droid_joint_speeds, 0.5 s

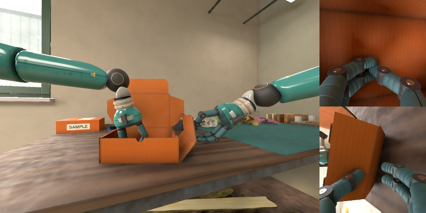R joints 97 82 -79 101 -31 37 -95, 551 -131 73, 16 83 -53, 27 -55 -79, 28, tips 0 -23 146, 12 22 147, -12 22 147. L joints 106 59 -75 103 -93 70 -21, 544 78 16, 15 -23 -96, -1 -97 23, 0, tips 0 2 143, 12 -2 144, -12 1 143. Torso joints 366. Base. Head 0 0. Camera 181 0 161, 100 0 0, 0 -100 0

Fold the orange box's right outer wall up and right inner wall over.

[0.25, -0.16, -0.16, 0.10, -0.18, -0.21, 0.33, 0.79, 0.000, 0.003, 0.000, 0.000, 0.000, 0.000, 0.000, -0.003, 0.000, 0.01, 0.01, 0.01, 0.01, 0.01, 0.01, 0.00, 1.00, 0.000, 0.000, 0.000, 0.000, 0.000, 0.000, 0.000, 0.000, 0.000, -0.005, 0.000, 0.000, 0.000, 0.00, 0.00]
